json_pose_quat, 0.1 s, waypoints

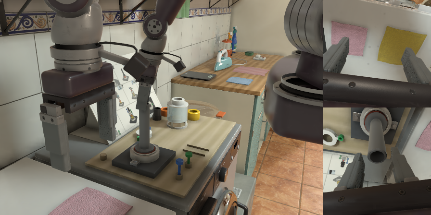R 495 -11 1060, 16 6 -99, -38 92 -1, 48. L 364 374 1130, 0 0 -100, 0 100 0, 94. Base. Camera 86 666 1339, 43 -83 -35, -89 -46 2
{"right": {"position": [0.495, -0.011, 1.060], "rotation": [0.082, -0.196, 0.977, 0.013], "gripper": 0.048}, "left": {"position": [0.364, 0.374, 1.130], "rotation": [0.001, 0.000, -1.000, 0.001], "gripper": 0.094}, "base": [0.000, 0.000, 0.000]}

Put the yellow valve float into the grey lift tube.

{"right": {"position": [0.496, -0.021, 1.089], "rotation": [0.085, -0.198, 0.976, 0.014]}, "left": {"position": [0.364, 0.374, 1.131]}}
